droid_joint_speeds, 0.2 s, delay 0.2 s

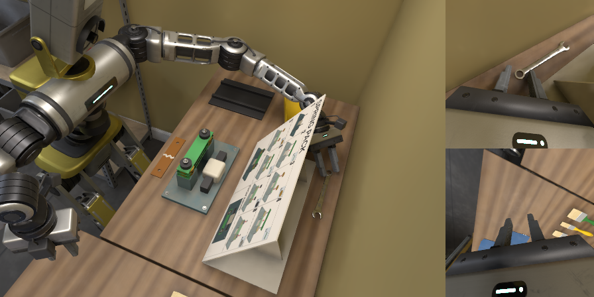R joints 150 86 -120 125 -69 112 93, 286 -353 166, 0 0 -100, 77 64 0, 32. L joints 82 33 -91 45 -60 41 -43, 710 222 16, 57 -48 -67, -64 -77 0, 35. Torso joints 359. Base. Camera 677 -447 823, -27 57 -78, 89 46 2

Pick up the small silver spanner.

[0.00, 0.00, 0.00, 0.00, 0.00, 0.00, 0.00, 0.71, 0.02, -0.01, -0.03, 0.01, -0.02, 0.00, 0.04, 1.00, 0.000, 0.000, 0.000, 0.00]
